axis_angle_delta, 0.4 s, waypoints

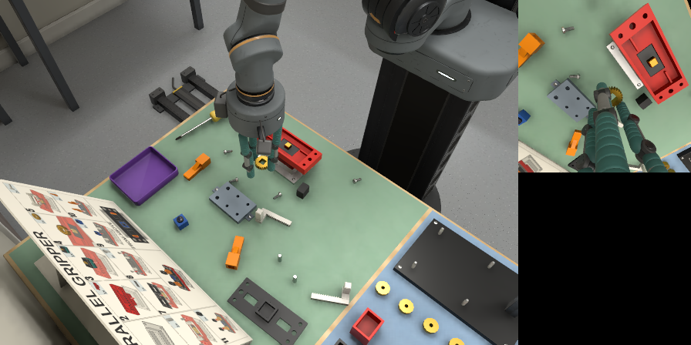R 473 -88 82, 1 0 -100, -100 -9 -1, 36. Base. Camera 840 297 809, -40 -42 -82, -69 72 -3

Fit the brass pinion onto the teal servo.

position: -7.6 -0.1 0.6; rotation: 0.04 0.15 -0.99 6.1; gripper: 3.3
base: 0.0 0.0 0.0
